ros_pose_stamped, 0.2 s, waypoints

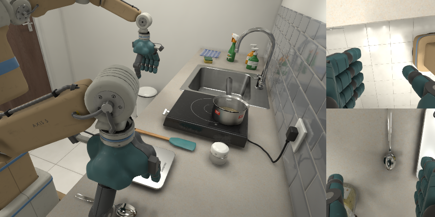R 627 -51 114, 0 0 -100, 0 100 0, 156, tips 0 -96 181, 43 93 184, 14 93 184, -14 93 184, -43 93 184. L 321 699 108, 0 2 -100, -9 -100 -2, 86, tips 0 61 181, 43 -50 184, 14 -50 184, -14 -50 184, -43 -50 184. Camera 788 -281 523, -28 81 -52, 93 36 6
right_pose: {position: {x: 0.6273, y: -0.0510, z: 0.1144}, orientation: {x: -0.001, y: -1.000, z: 0.001, w: 0.001}}
right_gripper: {position: 0.1564}
right_thumb: {thumb_x: 0.0000, thumb_y: -0.0958, thumb_z: 0.1806}
right_index: {index_x: 0.0427, index_y: 0.0929, index_z: 0.1837}
right_middle: {middle_x: 0.0142, middle_y: 0.0929, middle_z: 0.1837}
right_ring: {ring_x: -0.0142, ring_y: 0.0929, ring_z: 0.1837}
right_little: {little_x: -0.0427, little_y: 0.0929, little_z: 0.1837}
left_pose: {position: {x: 0.3211, y: 0.6994, z: 0.1078}, orientation: {x: -0.999, y: 0.046, z: 0.000, w: 0.009}}
left_gripper: {position: 0.0855}
left_thumb: {thumb_x: 0.0000, thumb_y: 0.0611, thumb_z: 0.1809}
left_index: {index_x: 0.0427, index_y: -0.0502, index_z: 0.1839}
left_middle: {middle_x: 0.0142, middle_y: -0.0502, middle_z: 0.1839}
left_ring: {ring_x: -0.0142, ring_y: -0.0502, ring_z: 0.1839}
left_little: {little_x: -0.0427, little_y: -0.0502, little_z: 0.1839}

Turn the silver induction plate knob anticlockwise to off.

right_pose: {position: {x: 0.6274, y: -0.0511, z: 0.1142}, orientation: {x: -0.001, y: -1.000, z: 0.001, w: 0.001}}
left_pose: {position: {x: 0.3210, y: 0.6996, z: 0.1076}, orientation: {x: -0.999, y: 0.046, z: 0.000, w: 0.009}}
left_gripper: {position: 0.0701}
left_thumb: {thumb_x: 0.0000, thumb_y: 0.0511, thumb_z: 0.1809}
left_index: {index_x: 0.0427, index_y: -0.0452, index_z: 0.1839}
left_middle: {middle_x: 0.0142, middle_y: -0.0452, middle_z: 0.1839}
left_ring: {ring_x: -0.0142, ring_y: -0.0452, ring_z: 0.1839}
left_little: {little_x: -0.0427, little_y: -0.0452, little_z: 0.1839}
